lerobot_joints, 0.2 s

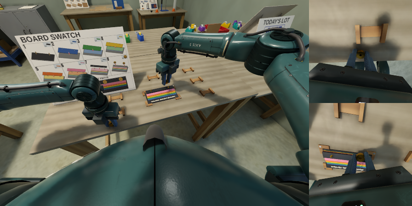R joints 95 14 -103 68 -81 82 -166, 552 -63 47, 0 0 -100, 62 -79 0, 24. L joints 78 57 -89 135 79 -88 79, 313 188 12, -1 0 -100, 2 -100 0, 24. Torso joints 377. Base. Head 0 52. Camera 105 0 418, 62 0 -78, 0 -100 0
{"right_j1.pos": 95.3, "right_j2.pos": 14.1, "right_j3.pos": -102.8, "right_j4.pos": 67.6, "right_j5.pos": -80.8, "right_j6.pos": 81.7, "right_j7.pos": -165.7, "right_grip.pos": 21, "left_j1.pos": 78.4, "left_j2.pos": 56.7, "left_j3.pos": -89.4, "left_j4.pos": 134.6, "left_j5.pos": 79.4, "left_j6.pos": -88.0, "left_j7.pos": 79.3, "left_grip.pos": 22, "t1.pos": 377.1, "forward.pos": 0.0, "left.pos": 0.0, "turn_left.pos": 0.0, "pan.pos": 0.1, "tilt.pos": 51.5}

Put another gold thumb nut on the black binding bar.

{"right_j1.pos": 95.6, "right_j2.pos": 16.4, "right_j3.pos": -103.0, "right_j4.pos": 71.5, "right_j5.pos": -81.2, "right_j6.pos": 81.1, "right_j7.pos": -164.1, "right_grip.pos": 13, "left_j1.pos": 79.8, "left_j2.pos": 56.7, "left_j3.pos": -88.2, "left_j4.pos": 135.0, "left_j5.pos": 81.7, "left_j6.pos": -89.2, "left_j7.pos": 79.5, "left_grip.pos": 14, "t1.pos": 377.1, "forward.pos": 0.0, "left.pos": -0.1, "turn_left.pos": 0.0, "pan.pos": 0.1, "tilt.pos": 51.5}
